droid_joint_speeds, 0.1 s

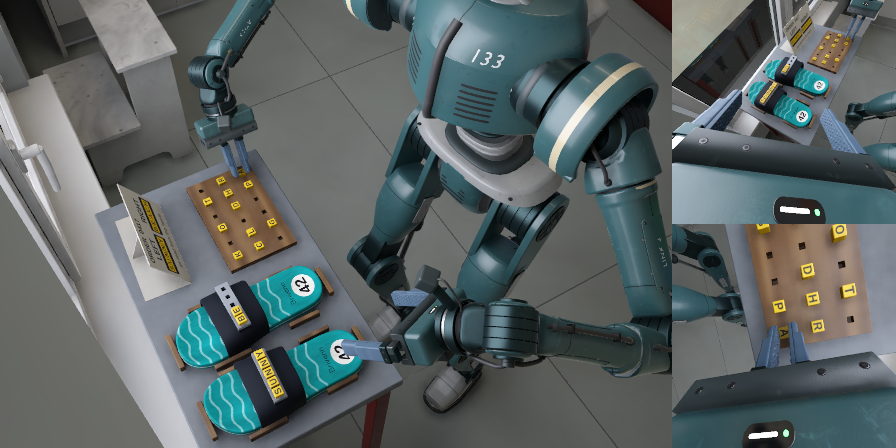R joints -16 65 -9 108 -95 62 -69, 322 -329 31, 9 46 -89, 98 -19 0, 14. L joints 23 52 -8 119 93 -77 131, 439 200 294, 31 -72 -62, -95 -19 -26, 110. Torso joints 466. Base. Camera 772 495 1179, -37 -43 -83, -77 64 1

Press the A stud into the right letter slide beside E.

[0.00, 0.00, 0.00, 0.00, 0.00, 0.00, 0.00, 1.00, 0.00, 0.00, 0.00, 0.00, 0.00, 0.00, 0.00, 0.00, 0.000, 0.000, 0.000, 0.00]
